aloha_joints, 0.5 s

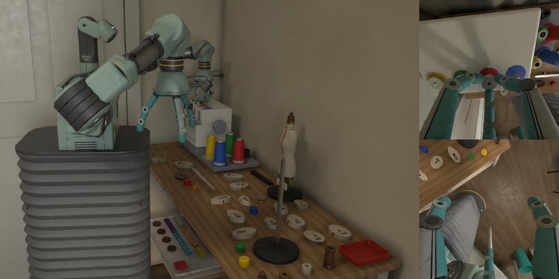R joints 170 74 -129 115 -126 160 -73, 278 -418 398, 0 0 -100, -71 -71 0, 142, tips 0 -82 147, 71 41 147, -71 41 147. L joints 121 64 -115 64 -122 122 -94, 480 572 267, 0 -1 -100, 64 -76 0, 25, tips 0 19 147, 18 -10 146, -18 -10 146. Torso joints 309. Base. Camera 230 -1480 696, 13 95 -29, 99 -13 3
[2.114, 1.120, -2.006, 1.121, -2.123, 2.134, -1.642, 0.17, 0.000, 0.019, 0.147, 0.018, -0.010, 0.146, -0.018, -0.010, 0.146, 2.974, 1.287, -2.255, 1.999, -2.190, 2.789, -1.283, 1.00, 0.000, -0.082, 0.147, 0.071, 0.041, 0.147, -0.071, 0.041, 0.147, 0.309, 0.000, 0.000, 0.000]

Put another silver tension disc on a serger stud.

[2.080, 1.137, -1.990, 1.143, -2.112, 2.097, -1.610, 0.07, 0.000, 0.012, 0.144, 0.011, -0.006, 0.143, -0.012, -0.006, 0.143, 2.975, 1.288, -2.255, 1.999, -2.190, 2.789, -1.283, 1.00, 0.000, -0.082, 0.147, 0.071, 0.041, 0.147, -0.071, 0.041, 0.147, 0.309, 0.000, 0.000, 0.000]
